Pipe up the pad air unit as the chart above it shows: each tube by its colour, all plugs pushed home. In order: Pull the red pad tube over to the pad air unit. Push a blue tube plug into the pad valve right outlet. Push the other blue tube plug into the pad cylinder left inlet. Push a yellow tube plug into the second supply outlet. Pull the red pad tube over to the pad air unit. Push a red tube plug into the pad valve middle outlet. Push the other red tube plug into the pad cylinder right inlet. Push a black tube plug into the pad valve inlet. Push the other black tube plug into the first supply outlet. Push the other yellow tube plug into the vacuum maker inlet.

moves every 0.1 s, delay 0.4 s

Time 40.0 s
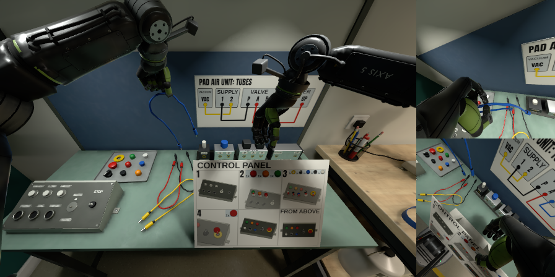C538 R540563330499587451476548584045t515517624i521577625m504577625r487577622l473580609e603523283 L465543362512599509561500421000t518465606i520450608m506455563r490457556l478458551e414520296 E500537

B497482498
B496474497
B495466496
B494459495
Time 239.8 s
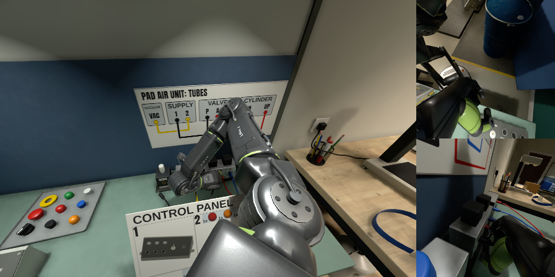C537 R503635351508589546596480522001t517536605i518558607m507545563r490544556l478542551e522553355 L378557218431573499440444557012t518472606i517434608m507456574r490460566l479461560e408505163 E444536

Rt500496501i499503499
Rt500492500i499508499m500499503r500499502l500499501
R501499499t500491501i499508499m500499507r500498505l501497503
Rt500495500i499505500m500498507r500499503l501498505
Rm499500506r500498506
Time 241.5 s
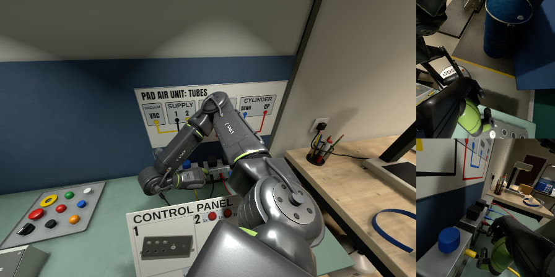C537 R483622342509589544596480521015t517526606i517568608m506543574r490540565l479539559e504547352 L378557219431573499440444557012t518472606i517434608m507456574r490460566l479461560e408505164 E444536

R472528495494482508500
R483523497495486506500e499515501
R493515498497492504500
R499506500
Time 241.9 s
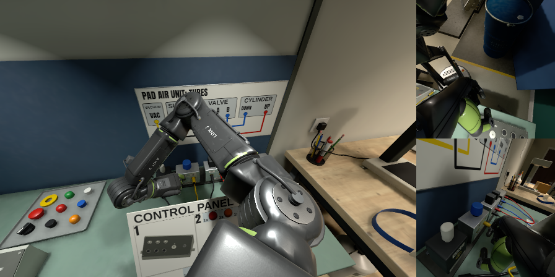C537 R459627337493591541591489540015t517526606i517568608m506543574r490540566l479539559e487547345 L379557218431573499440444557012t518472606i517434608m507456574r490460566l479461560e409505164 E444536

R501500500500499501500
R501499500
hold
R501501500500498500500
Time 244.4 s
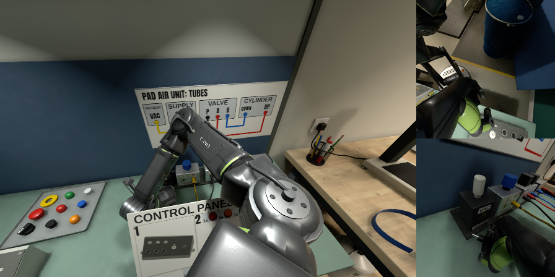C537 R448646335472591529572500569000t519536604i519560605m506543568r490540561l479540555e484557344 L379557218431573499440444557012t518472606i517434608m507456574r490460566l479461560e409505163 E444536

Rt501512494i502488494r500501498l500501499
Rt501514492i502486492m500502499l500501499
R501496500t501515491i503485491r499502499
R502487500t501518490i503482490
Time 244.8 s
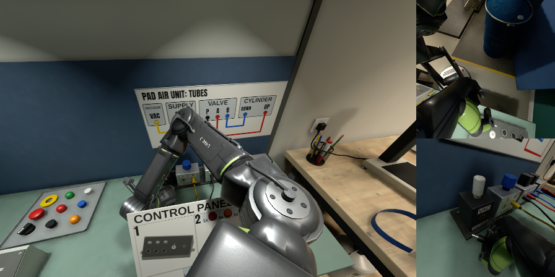C537 R448646336472591529573500569000t518536604i519559605m507543564r490541558l479540552e484557344 L378557218431573499440444557012t518472606i517434608m507456574r490460566l479461560e408505164 E444536

R507473499501504499500t501517491i502484491
R516461497503512497500t501513494i503487494m500500499r500501499
R527459495504520494500t500509496i501491496l500500499
R538467494505526492500t501511495i502489494e503488500
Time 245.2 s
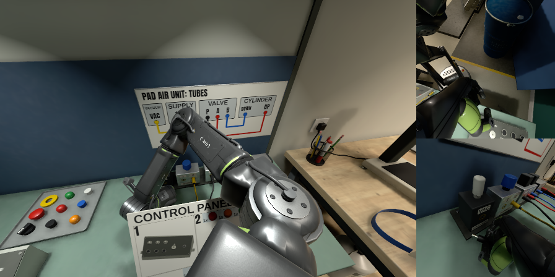C537 R448646336472591529572500569001t519536604i519559606m507545563r490542556l478542551e484557344 L378557218431573499440444557012t518472606i517434608m507456574r490460566l479461560e409505164 E444536

R542485494505528490500t501513493i503487492e498491498
R540506495504527490500t502515492i503485491m500500501l500500501e496504498
R530517496503520493500t502517490i503484490r500500501
R518519498501510496500
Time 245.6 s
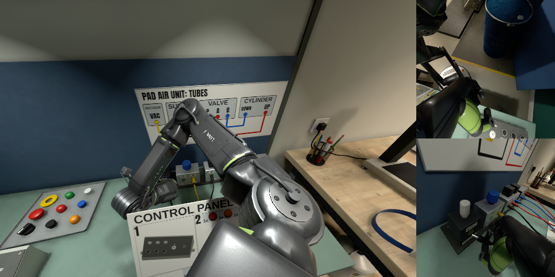C537 R455631335482591536583495556001t518536605i518559607m507545562r490543555l478542550e487550345 L379557218431573499440444557012t518472606i517434608m507456574r490460566l479461560e409505163 E444536

R509514499t501512494i503488493m500500499r500500499l501500500
R504507499t500508497i501492496r500500499
Rt500508496
hold
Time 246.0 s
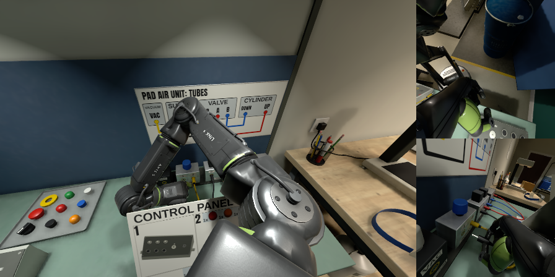C537 R472631333508590544596481521001t518536605i518558607m507545562r490544555l478542551e487550345 L378557218431573499440444557012t518472606i517434608m507456574r490460566l479461560e409505164 E444536

Ri501492495m500500501
R501499500
R501499503
R500500509
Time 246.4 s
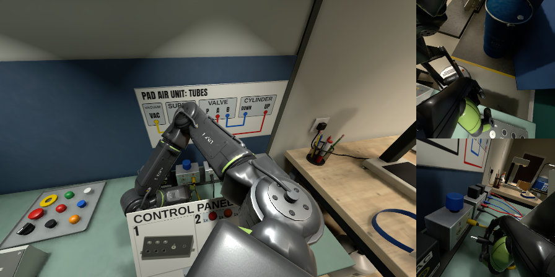C537 R474635333510589543596480519002t517535606i519559607m507545562r490543555l478542550e486553345 L379557218431573499440444557012t518472606i517434608m507456574r490460566l479461560e409505163 E444536

R498501514
R498501515
R499500512
R500499509
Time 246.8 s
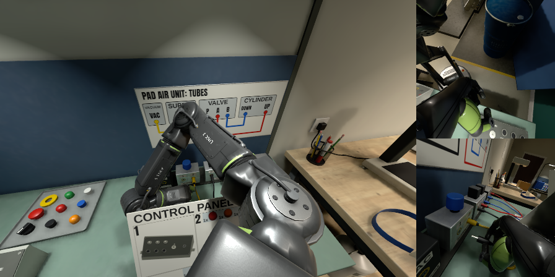C537 R474635333510590543596480519002t517535606i518559607m507545562r490543555l478542550e487553345 L379557218431573499440444557012t518472606i517434608m507456574r490460566l479461560e409505163 E444536

R500499506
R499499505
R499499504
hold
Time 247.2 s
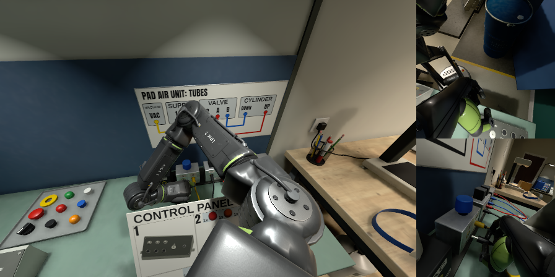C537 R473635339511590543596480519002t517535606i518559607m507545562r490543555l478542550e489553346 L379557218431573499440444557012t518472606i517434608m507456574r490460566l479461560e409505163 E444536

hold
R499498501501503501500t502511495i502489494r500500501
R498497503501505501500i502490494
R498497504i502489494
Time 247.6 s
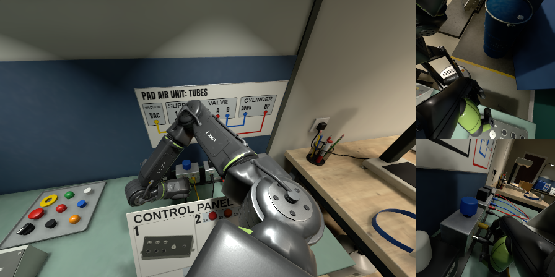C537 R473635342510590543596480519002t517535605i518559607m507545562r490543555l478542550e490552347 L379557218431573499440444557012t518472606i517434608m507456574r490460566l479461560e409505164 E444536

R499498506500502500500t503513493i503487492
R499498507499503500500t503515492i503485491
R499498506497503499500t503517490i503484489
R500498506498498500500t504519489i504482488
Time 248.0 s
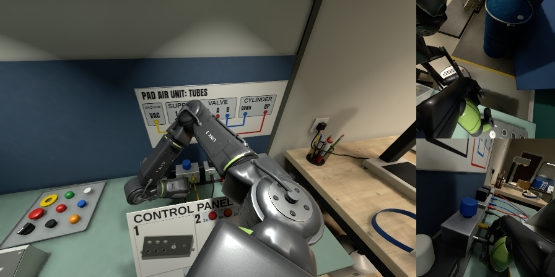C537 R472635342511589544597480515002t517535606i518559607m507545562r490543556l478542551e490552347 L378557218431573499440444557012t518472606i517434608m507456574r490460566l479461560e409505164 E444536

R501499507500494501500
R500500508504495501500
R500501509506499501500
R498501509505503501500
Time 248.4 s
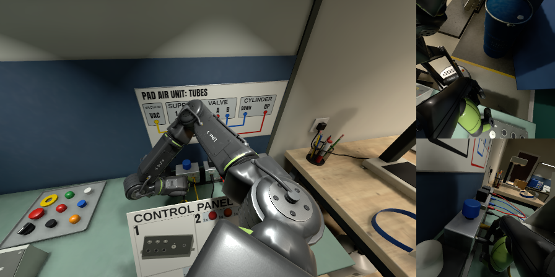C537 R472634344514590541597480512001t517536605i519559607m507545562r490543556l478542551e490552347 L378557219431573499440444557012t518472606i517434608m507456574r490460566l479461560e409505164 E444536

R497500509502506501500
R499499507499503500500
R500499506497499500500
hold
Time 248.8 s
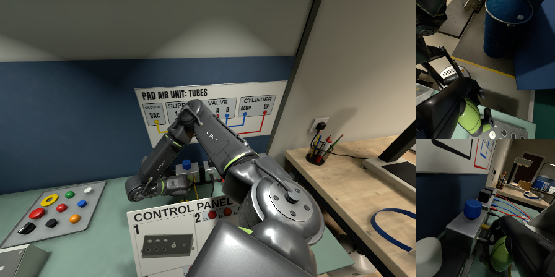C537 R472635345511589545597480516001t516536605i518559607m507545562r490543556l478542551e490552348 L378557219431573499440444557012t518472606i517434608m507456574r490460566l479461560e408505165 E444536

R500499506
hold
hold
R501499501
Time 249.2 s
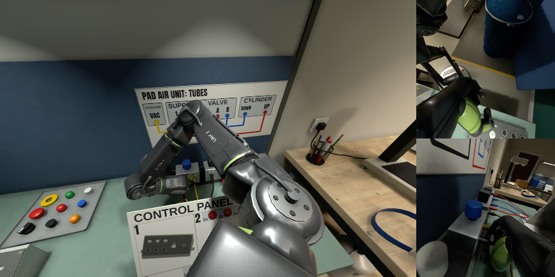C537 R471635346512589544597480513001t516536605i518559607m507545562r490543556l478542551e490552348 L378557219431573499440444557012t518472606i517434608m507456574r490460566l479461560e408505165 E444536

R502499497
R502499497
Rt504517490i503484489
R502499498t504515492i503485491r500500499
Rt503511495i502489493m500500499
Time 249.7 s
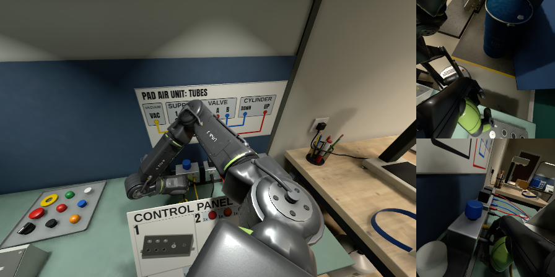C537 R471635345512589544597480513001t517536605i518559607m507545562r490543556l478542551e490552348 L378557219431573499440444557012t518472606i517434608m507456574r490460566l479461560e408505164 E444536

Rt502506497i501493496
Rt500502499i500497499
Rt499499500i500501500m500500501r500500501
Rt500497501i500503500m500500501
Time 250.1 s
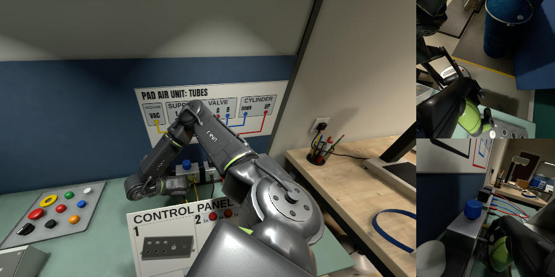C537 R472635344512589544597481513001t518536606i519558607m507545562r490543556l478542551e491552347 L379557218431573499440444557012t518472606i517434608m507456574r490460566l479461560e409505163 E444536

Rt500495501i500505500
Rt500492501i499508500m500499505r500498504l500498504
Rt499493501m500498507r500499503l500499503
Rt499497499m500498507r500498507l501498505
R500498499i499501500m499500506l500499502
R500491498t500501499m499500505r499500504l500500502
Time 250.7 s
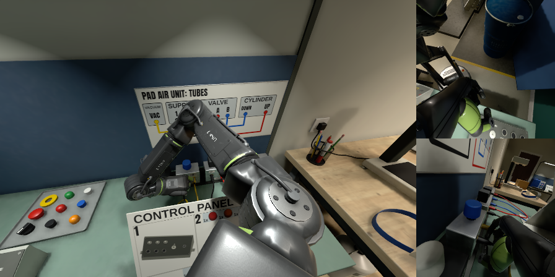C537 R472635344512589543597480513007t518532607i519561607m507545563r490543556l478542551e491552347 L379557218431573499440444557012t518472606i517434608m507456574r490460566l479461560e409505163 E444536

R501483497500499500500r500500502l500500502
R501475495498494500500m500500502r500500502
R500471492495487500500
R499472490493480501500r500499501l500500502e511476501
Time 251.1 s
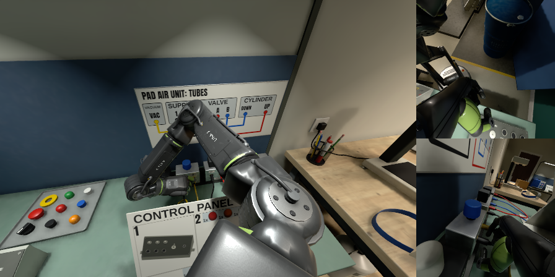C537 R472634344512589544597480513015t517526606i518568607m507543571r490541563l478540555e490552347 L379557218431573499440444557012t518472606i517434608m507456574r490460566l479461560e409505163 E444536

R498475489491476501500e515476502
R497477489490474501500e518478502
R497478488490473501500l501500501
R497479488490473501500
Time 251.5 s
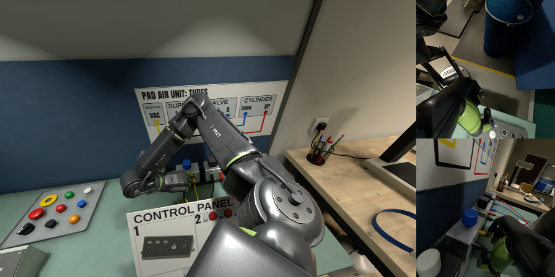C537 R471625342508591541595481524014t517526606i517568607m506543574r490541565l478540557e494546348 L379557218431573499440444557012t518472606i517434608m507456574r490460566l479461560e409505163 E444536

R497479489490473501500l501499501
R496479489489473501500
R496479489490473501500
R496479489490473501500
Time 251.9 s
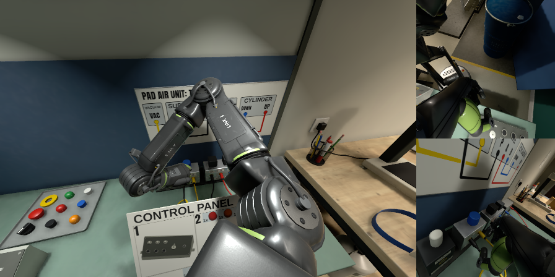C537 R469615336492596528578489561014t517527606i517568607m506543574r490540566l478540559e501536349 L378557218431573499440444557012t518472606i517434608m507456574r490460566l479461560e409505164 E444536

R496479489490473501500
R496480489490474501500
R496482490491476501500e531502499
R497485492493482500500
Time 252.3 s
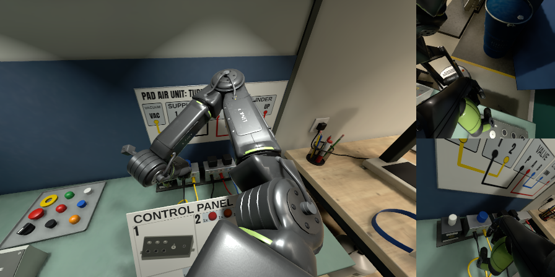C537 R467606331483598507547502588014t517527606i517568607m506543574r490540566l479539560e515531350 L378557218431573499440444557012t518472606i517434608m507456574r490460566l479461560e408505164 E444536

R498490494495488500500
R499495497498494500500
hold
R501499499500500500500
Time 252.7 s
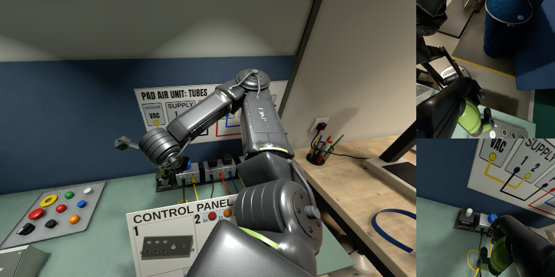C537 R465597326483598486509516598014t517527606i517568607m506543574r490540566l479539560e530531351 L378557218431573499440444557012t518472606i517434608m507456574r490460566l479461560e408505164 E444536

hold
R501498499
R501491499
R501480498
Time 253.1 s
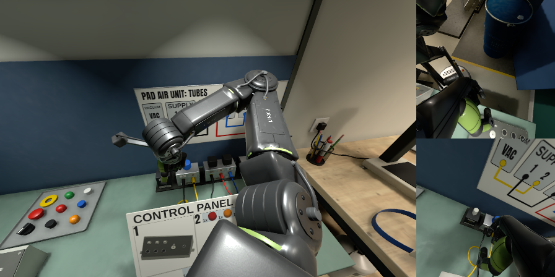C537 R464595324486597480498520598014t517527606i517568607m506543574r490540566l479539560e534532351 L378557219431573499440444557012t518472606i517434608m507456574r490460566l479461560e408505164 E444536

R501466497
R501455496
R501450495e505479491
R501451495e504479490
R501461496e502485492
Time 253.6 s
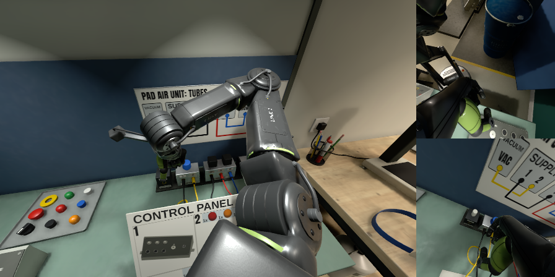C537 R464589324486597480498520598014t517527606i517568607m506543574r490540566l479539560e535531350 L378557218431573499440444557012t518472606i517434608m507456574r490460566l479461560e408505163 E444536

R501475497e500491495
R500487499
hold
R501499499
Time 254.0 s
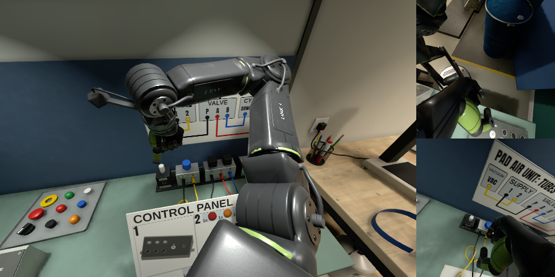C537 R464568322485597480498520598014t517527606i517568607m506543574r490540566l479539560e537523347 L378557218431573499440444557012t518472606i517434608m507456574r490460566l479461560e408505164 E444536

hold
hold
hold
B500501498
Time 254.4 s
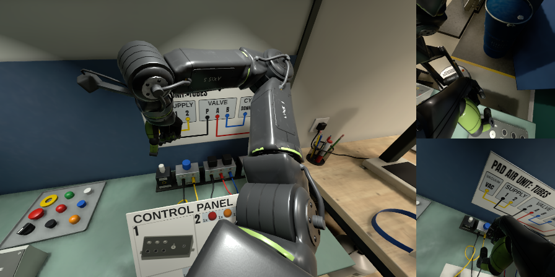C537 R464563322485597480498520598014t517527606i517568607m506543574r490540566l479539560e537520345 L378557219431573499440444557012t518472606i517434608m507456574r490460566l479461560e408505164 E444536

B500502492
B500504483
B500506474
B500509466
B499511459
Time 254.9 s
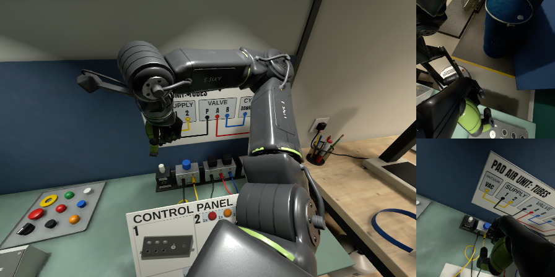C537 R465563322485597480498520598014t517527606i517568607m506543574r490540566l479539560e537520345 L378557218431573499440444557012t518472606i517434608m507456574r490460566l479461560e408505164 E444536

B499513451
R501499498 B500514443
B500516438
B500517433
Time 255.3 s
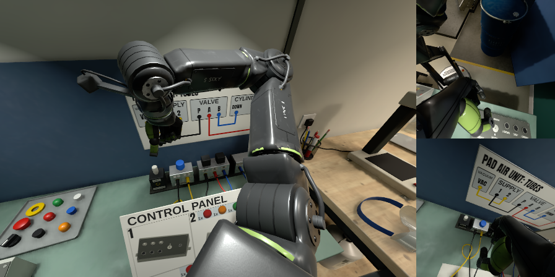C537 R465564322485597480498520598014t517527606i517568607m506543574r490540566l479539560e537520345 L378557218431573499440444557012t518472606i517434608m507456574r490460566l479461560e408505163 E444536

B500518428
B500519425
B500520422
B500521420
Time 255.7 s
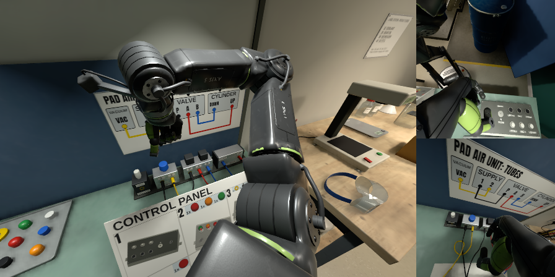C537 R465564322485597480498520598014t517527606i517568607m506543574r490540566l479539560e537520345 L378557219431573499440444557012t518472606i517434608m507456574r490460566l479461560e408505164 E444536

B500521420
B501520420
B501520421
B500520422
